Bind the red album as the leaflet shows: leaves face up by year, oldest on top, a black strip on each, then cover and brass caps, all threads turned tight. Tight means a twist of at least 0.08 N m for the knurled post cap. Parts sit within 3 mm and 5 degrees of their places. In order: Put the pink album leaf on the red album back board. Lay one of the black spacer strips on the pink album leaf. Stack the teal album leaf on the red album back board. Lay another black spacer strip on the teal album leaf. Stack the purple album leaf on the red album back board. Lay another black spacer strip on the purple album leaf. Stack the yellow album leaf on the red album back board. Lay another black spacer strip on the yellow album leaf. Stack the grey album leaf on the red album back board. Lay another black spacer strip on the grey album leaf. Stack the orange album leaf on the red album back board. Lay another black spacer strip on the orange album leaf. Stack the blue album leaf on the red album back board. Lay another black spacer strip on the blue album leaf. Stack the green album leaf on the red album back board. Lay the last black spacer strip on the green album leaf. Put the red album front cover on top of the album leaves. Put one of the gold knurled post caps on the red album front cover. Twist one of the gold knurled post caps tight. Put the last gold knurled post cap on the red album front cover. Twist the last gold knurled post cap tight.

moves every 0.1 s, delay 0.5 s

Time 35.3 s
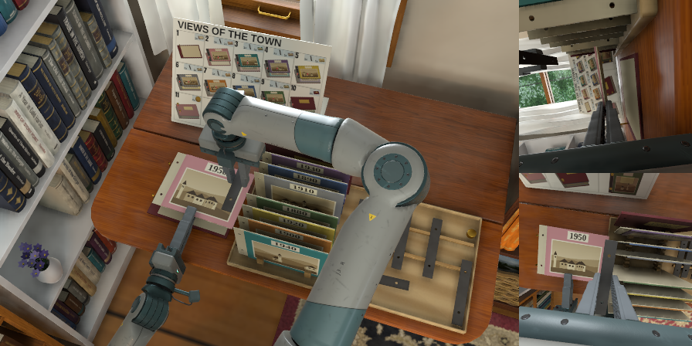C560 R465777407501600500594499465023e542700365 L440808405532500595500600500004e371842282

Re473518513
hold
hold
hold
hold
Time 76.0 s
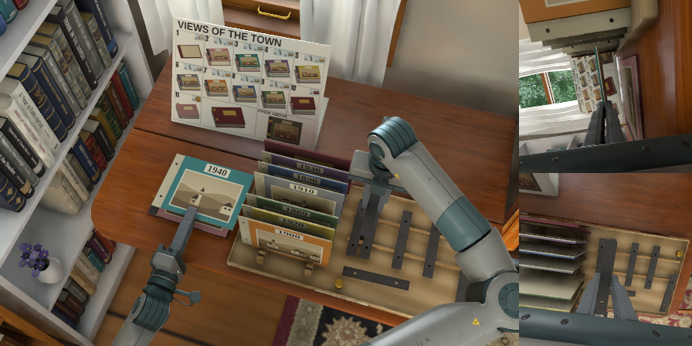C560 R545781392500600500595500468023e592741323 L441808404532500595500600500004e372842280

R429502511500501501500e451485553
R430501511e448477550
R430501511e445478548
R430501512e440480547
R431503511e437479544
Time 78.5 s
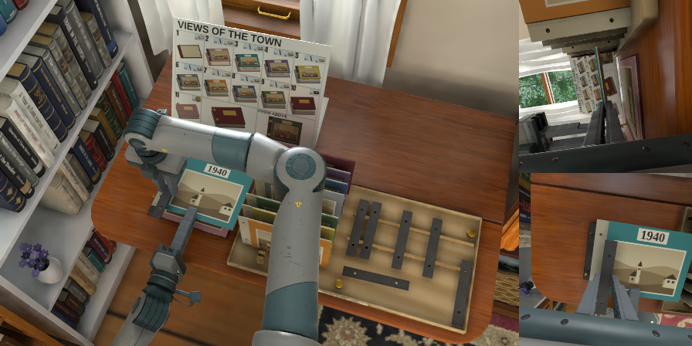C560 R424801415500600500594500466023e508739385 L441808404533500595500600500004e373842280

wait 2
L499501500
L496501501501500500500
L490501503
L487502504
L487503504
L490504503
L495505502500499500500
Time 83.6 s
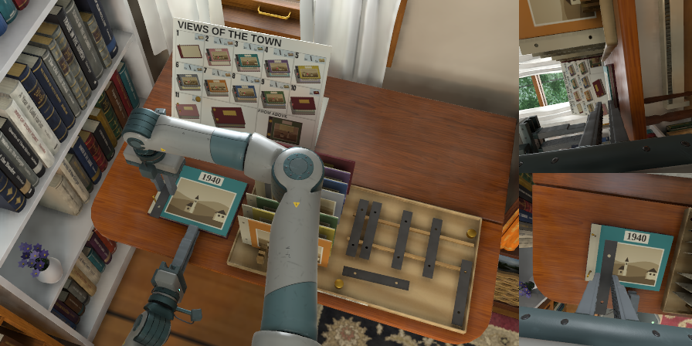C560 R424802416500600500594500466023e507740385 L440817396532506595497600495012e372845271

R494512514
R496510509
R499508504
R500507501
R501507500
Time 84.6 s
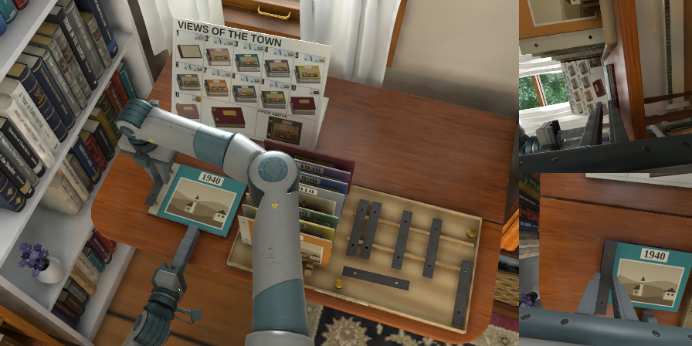C560 R417810428500600500594500466023e495744386 L440817396532506595497600495012e372845271

hold
hold
R501503499
R501505499
R501511499
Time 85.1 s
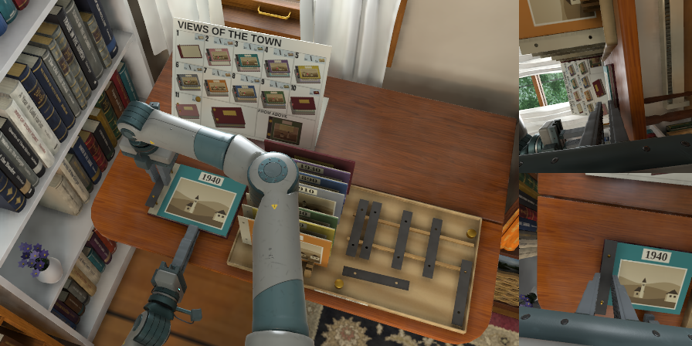C560 R417812428500600500594500466023e495745386 L440817396532506595497600495012e372845271

R501517499
R501521499
R501521499
R501514499501499500500
R501510499500499500510
R502506500500500500506
hold
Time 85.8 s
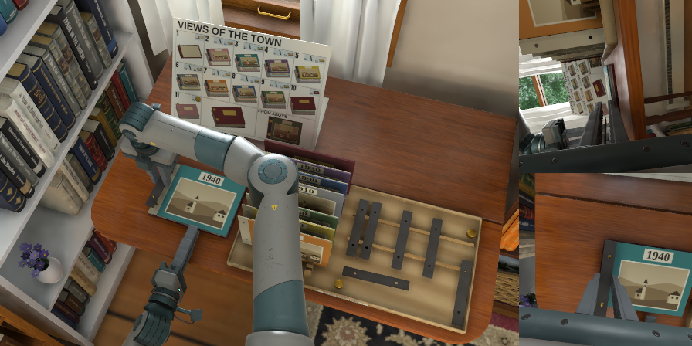C560 R417816428500600500594500466023e495747386 L440817396532506595497600495012e372845271

hold
R501501499
hold
hold
hold
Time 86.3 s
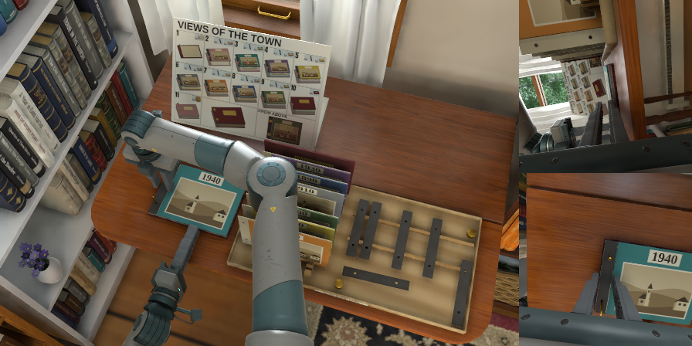C560 R417820428500600500594500466029e495749386 L440817396532506595497600495012e372845271

hold
R502498499
R502494500
R505488501501498501500
R509482501501496501500
R516475503502492501500
R523470504504489502500
R531465506505485503500e521477499 Le489499499
R537463507506482503500
R542462509506479504500
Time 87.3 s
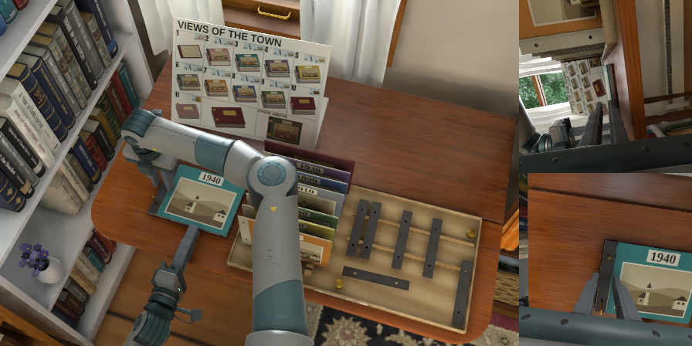C560 R417818428500600501594500467029e495748386 L440817396532506595497600495012e372845271

R544462510507478504490
R546462510507477504500
R546462510507477504500
R546462509507477504500
R546463509508477504500
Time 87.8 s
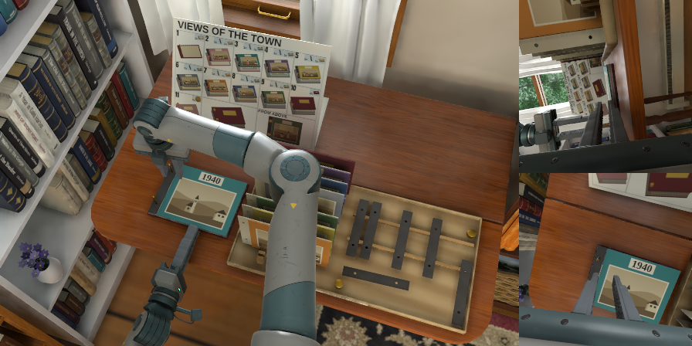C560 R427805430497600507599504483029e508741385 L440817396532506595497600495012e372845271

R546465508508476504500
R548468506508476504500
R549474501507476504500
R551481497507477504500
R552487492507477504500
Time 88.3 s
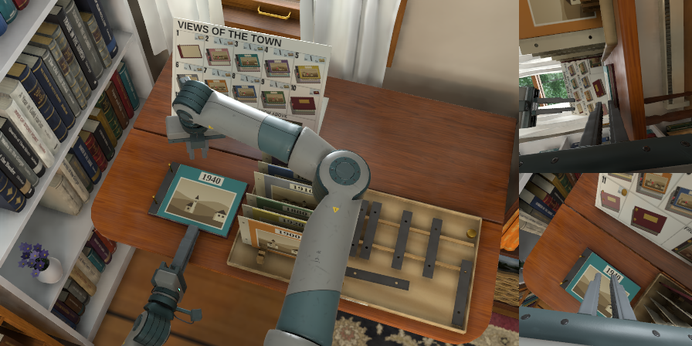C560 R446789434488598515598510518019e530735380 L440817396532506595497600495012e372845271

R554494489508477504500
R556499485508476504500
R557502483508476504500
R557503482507476504500e537504467
R557503481507477504500
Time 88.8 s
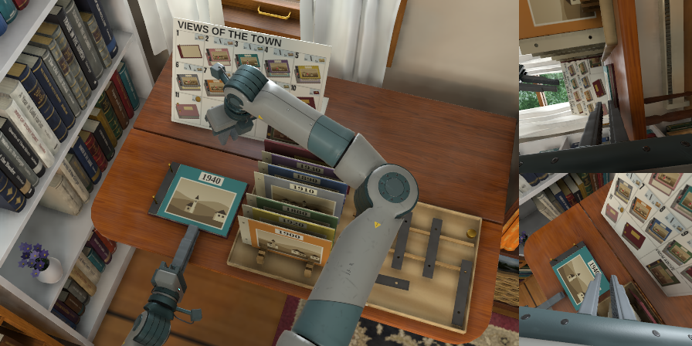C560 R466776436476595520585511551019e550734370 L440817396532506595497600495012e372845271

R554503482507478504500
R550503483507479503500
R543503486506482503500
R535503488504485502500
R526503491503490502500
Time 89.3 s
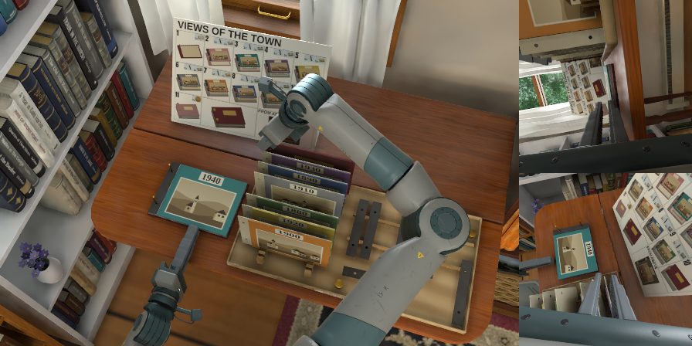C560 R491775428463591520559507580019e574739350 L440817396532506595497600495012e371845271

R517502494502493501500
R510502497
hold
hold
hold
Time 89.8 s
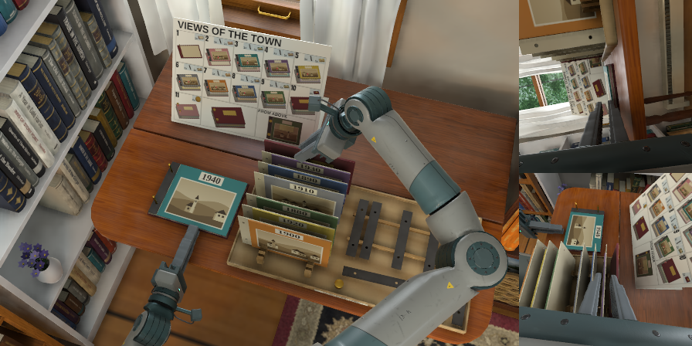C560 R508775422454587517537501593019e583740339 L440817396532506595497600495012e371845272

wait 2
R501505499
R501510499
R501519499
R501527500
R501531500
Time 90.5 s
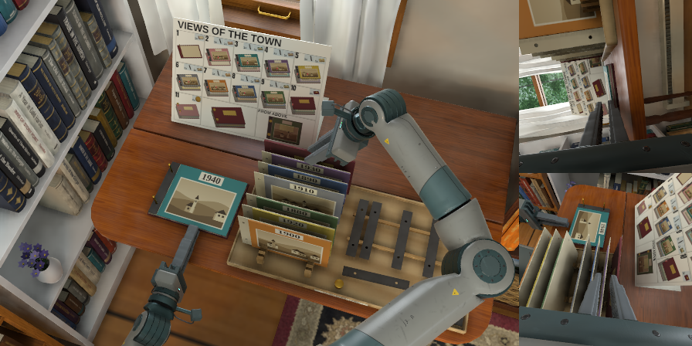C560 R512775421453587516531499595019e585741336 L440817396532506595497600495012e371845271

R501531500
R501525499
R501518500
R501511500
hold
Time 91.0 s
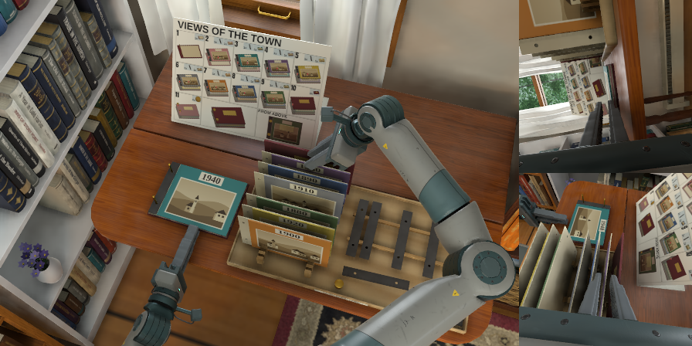C560 R512783421453587516531499595019e585742335 L440817396532506595497600495012e371845271

hold
hold
R502501499500500500481
hold
hold
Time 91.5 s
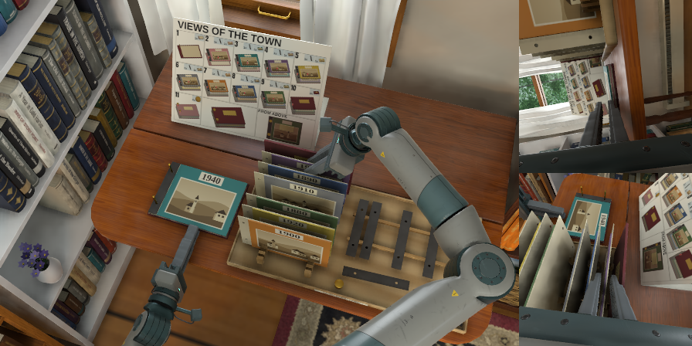C560 R512790421453587516531499595019e586744334 L440817396532506595497600495012e371845271

R501501500
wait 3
R501498500
R501494500
R501484500
R501473499
R501460500
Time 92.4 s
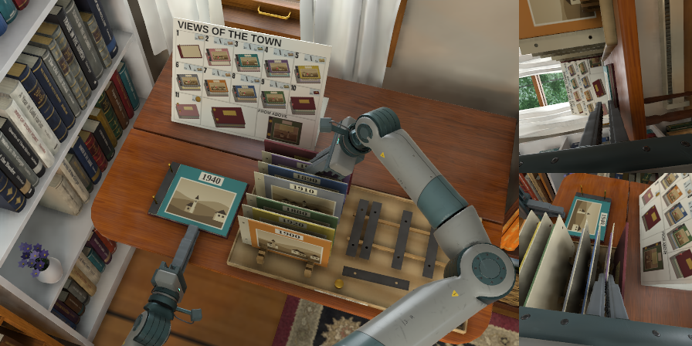C560 R512790421453587516531499595004e586744334 L440817396532506595497600495012e371845271

R502449499
R502439500e486484519
R501434499e484480521
R501433499499500501500e481478524
R501437498498500502500e480478524
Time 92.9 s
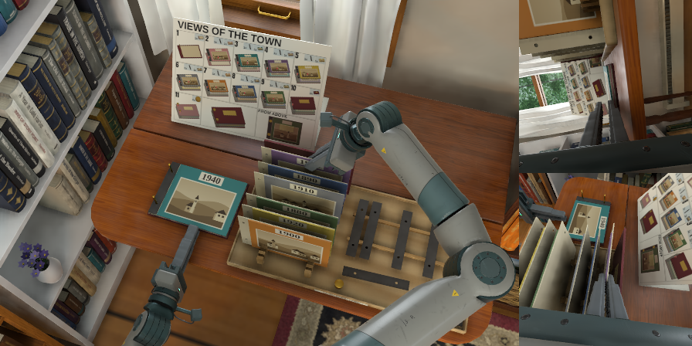C560 R512782421453587516532499595004e585742335 L440817396532506595497600495012e371845271

R502446497495501503500
R502458495493502505500
R503473493489504507500
R504486490486505510500 L501501499500500500512
R504495489483506512500 L501498499
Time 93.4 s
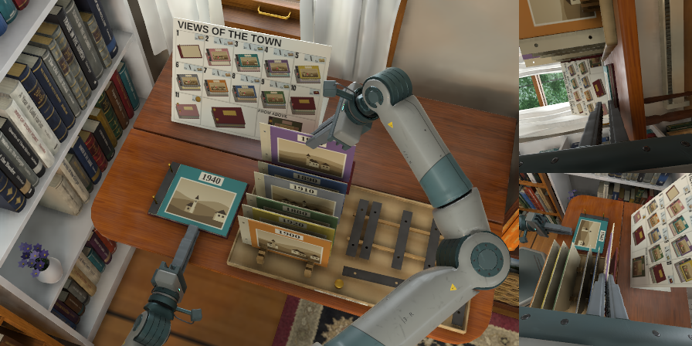C560 R512757420453587516532500595004e582737339 L440817396532506595497600495012e372845271

R504501488481506513500 L501494498
R504504488480507513500 L500485496
R504505488480507513500 L500475496501500500500
R504505488480507513500 L500461496
R505505488480507514500 L500449496502501499500
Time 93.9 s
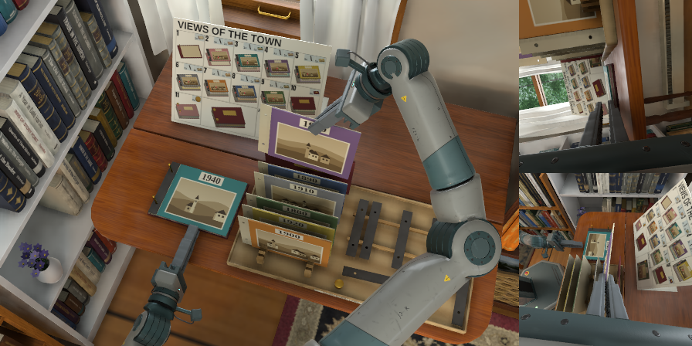C560 R513743418445583506535517592004e578732345 L440817396532506595498600495012e372845271

R505506489480507514500 L501438497502501499500
R505508489480507514500 L501433498503501499500
R504510489480506513500 L504431498503501499500e497481540
R505513489480506513500 L508433497503502499500
R506514490480507513500 L518440494502505499500
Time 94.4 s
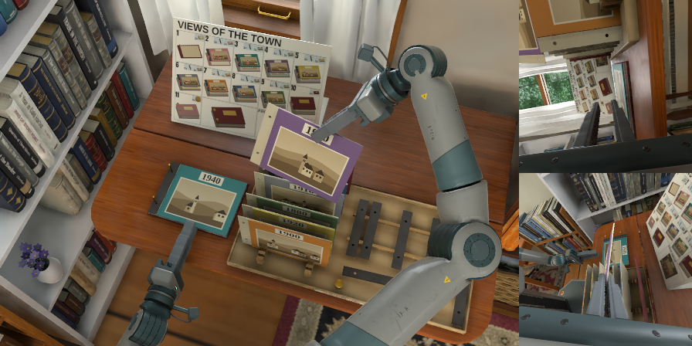C560 R513744413429570491537549579004e579735344 L440807394532505595498600495024e370844275

R506515490480507514500 L528449490502509499500
R506515491480507514500 L542460485501514500500
R506515491480507514500 L554469481501518500500
R506515491480507513500 L564478477501521500500
R506515491480507513500 L569483475500523500500
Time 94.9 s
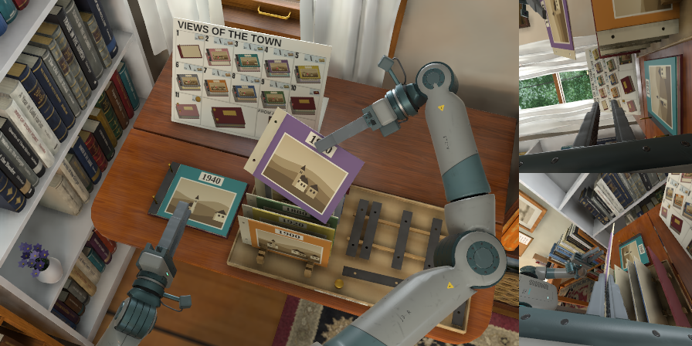C560 R515747408415550481531576557004e582740340 L441779393534501594499600499024e371837291

R506515492480506513500 L568487476500523500500e496481523
R506515493481506513500 L564490480500522500500e495480523
R506514494483505511500 L554493486500519500500e493482520
R506511495486505509500 L543495491500515500500
R504508496490503507500 L529497496500511500500
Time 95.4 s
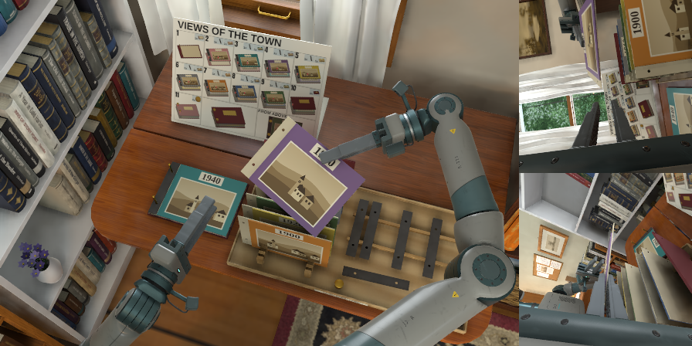C560 R516753404405525479518594530004e586744334 L461764386554499584500600501024e375828306

R503506497494502505500 L518499500500507500500
L509500501
hold
R502501500499500500500
R502501500
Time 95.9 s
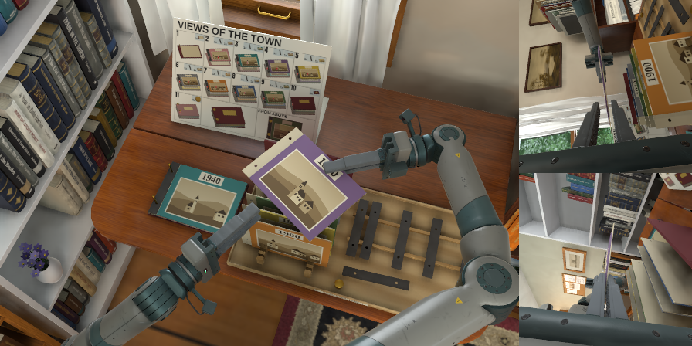C560 R518758401401504484503600504004e589747328 L484759378575500566500600500024e378820315

hold
R502501500500500501500
hold
hold
hold
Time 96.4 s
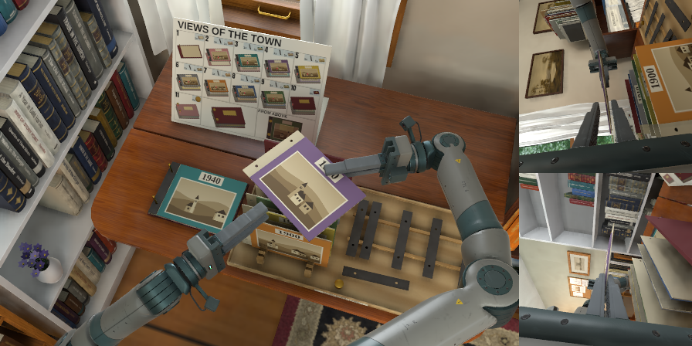C560 R518759401401500485500600500004e590747327 L486759379578500563500600500024e378817318

hold
R501502500
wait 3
L504501501
L507501504
L512501508
L516501512
L519501514
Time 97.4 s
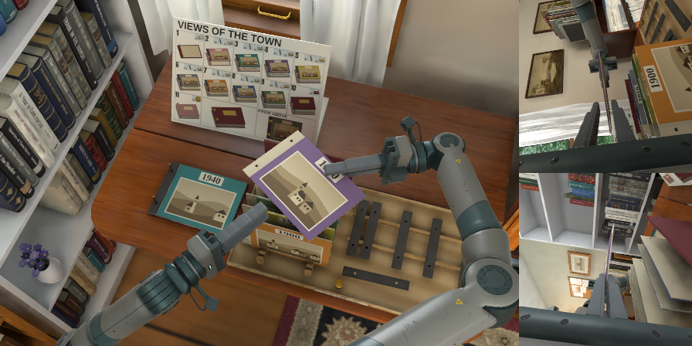C560 R518759401401500485500600500004e590747327 L486759379578500563500600500024e378817318

L519501515
L516502512
L512501508
hold
hold
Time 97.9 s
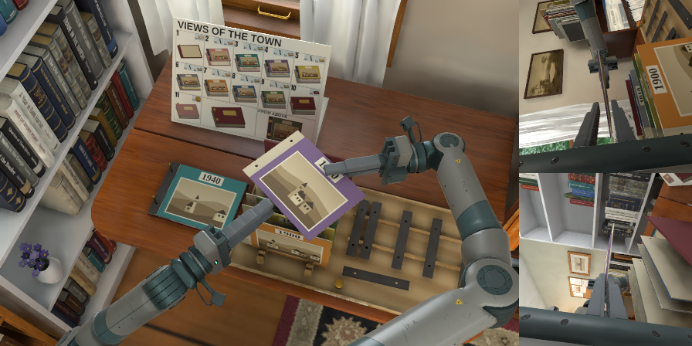C560 R518759401401500485500600500004e590747327 L490759382578499563500600501024e380816319

L502501500
L502501500500500500476
hold
R502502500
hold
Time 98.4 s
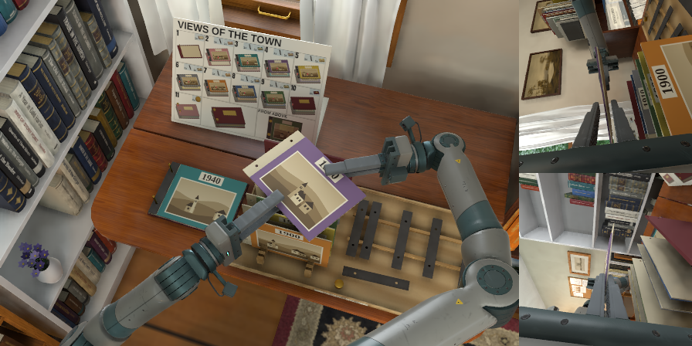C560 R518759401401500485500600500004e590747327 L495759386578500563500600500024e385814321

hold
hold
R501502500500500500522
hold
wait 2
R504501500
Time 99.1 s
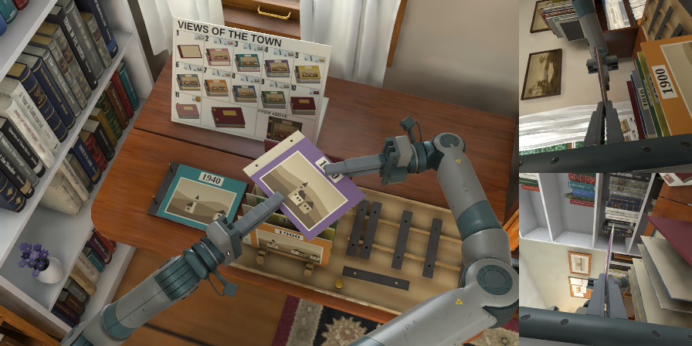C560 R518759401401500485500600500004e590747327 L495759386578500563500600500004e385814321

R508501501
R515502502500500499500 L500501500
R523503503 L497502501500499500500
R529505502500501496500 L491503503500497500500
R534507501499502492500 L484504506500494500500
R534510498499503487500 L475505508500492500500e486513487
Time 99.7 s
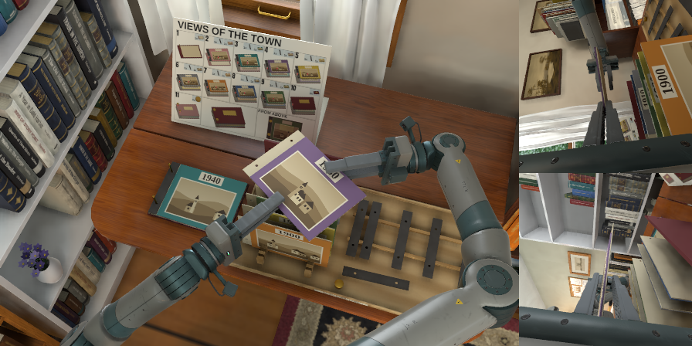C560 R519759401401500485500600500026e590747327 L495759386578500563500600500004e385814321

R532513495499504483500 L466506511500490500500
R529516493499505480500 L457508514501487500500
R527518491499505477500 L449509516501484500500
R527519490499505476500 L443510518500482500500
R527519489499505476500 L440510519500482500500
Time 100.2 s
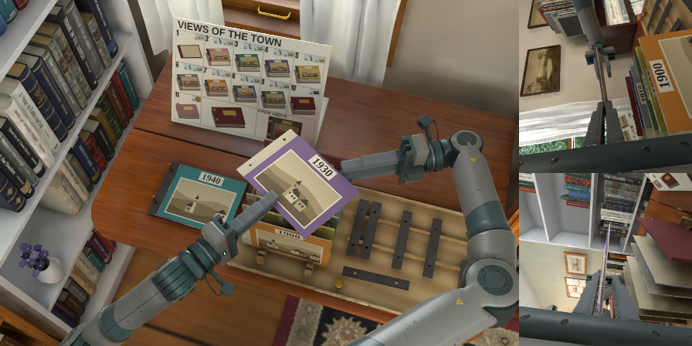C560 R529761401401506487506600499026e590747327 L491760387575500566500600500004e384815320

R527519489498506476500 L440511518500482500500
R527518490498506475500 L441514518501482499500e482519476
R527518489498506475500 L447518515501484499500e485520474
R528518489499506475500 L453524513501485500500
R529518489499506476500e507498483 L462531511500488500500
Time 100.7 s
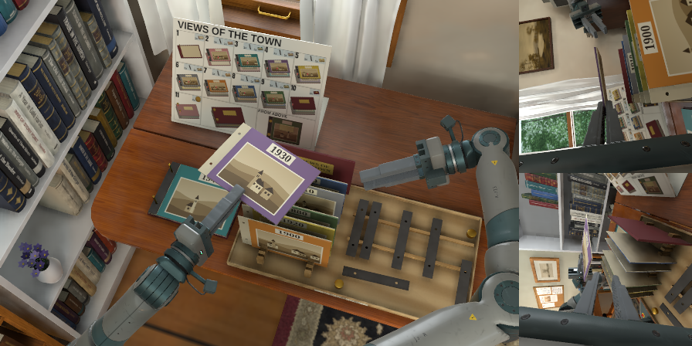C560 R540767398407535493536593496026e593743319 L471763394560500580499600500004e380821314

R529517489499505476500 L471538508500491500500
R529517489498505476500 L481546506500494500500
R528518489498505476500 L489552503
R527521490498506476500 L495554501500498500500
R524527491499506476500 L499554500
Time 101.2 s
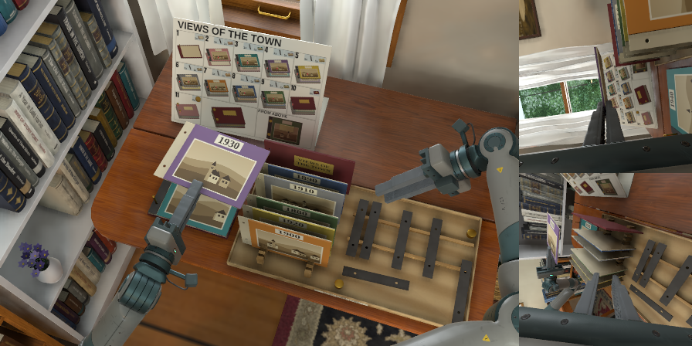C560 R551774393425566499566574488026e597739310 L448770402540499592500600501004e375829305

R520536493499505477500 L501549499
R516544495499505478500 L501544499
R512551498498505478500 L501535499
R509556499498505479500 L501527500
R507554500499504481500 L502519500
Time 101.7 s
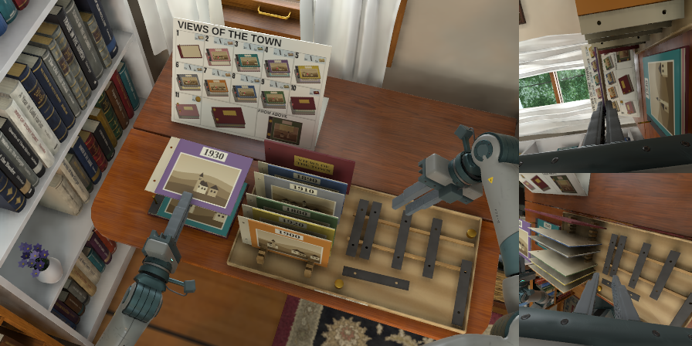C560 R563783388456590502588544479026e599738303 L441792404533499594500600501004e373839288

R506548499499503483500 L502511500
R505538499500503487500 L502506499
R504527499500502491500 L501503499
R503517499500501495500
R502509500
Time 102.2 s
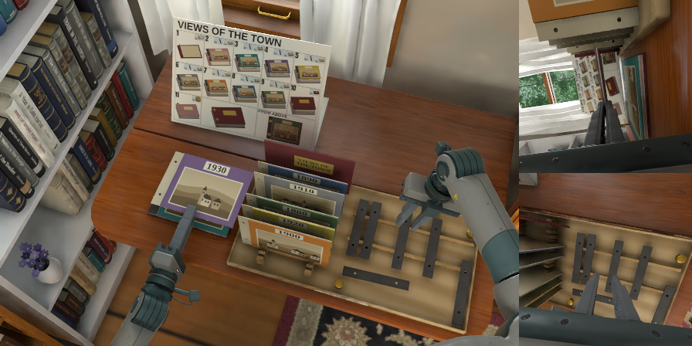C560 R568803386486599501595514471026e598737303 L441806404533500595500600500004e374843280

R501504500500500499500
hold
hold
hold
R501504500
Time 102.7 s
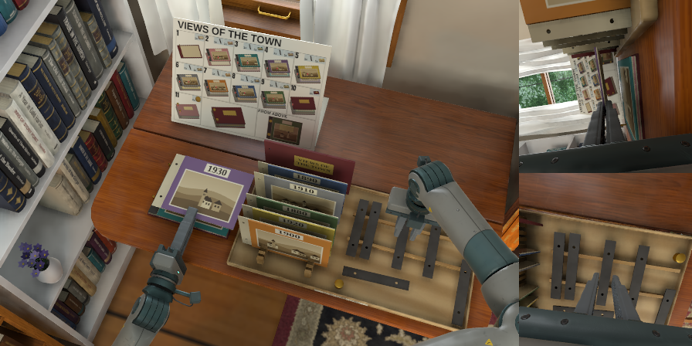C560 R569814386499600500595501469026e598738305 L441808404533500595500600500004e374843279

R501507500
R500511500
R500515499
R501516499500501500500
R501516499
R501513499
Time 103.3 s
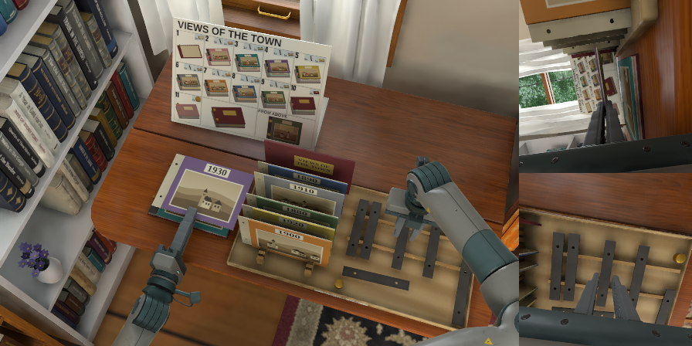C560 R569814386500600500595500469026e598738306 L441808404533500595500600500004e374843279

R501509500
hold
hold
hold
R501502499500500500474
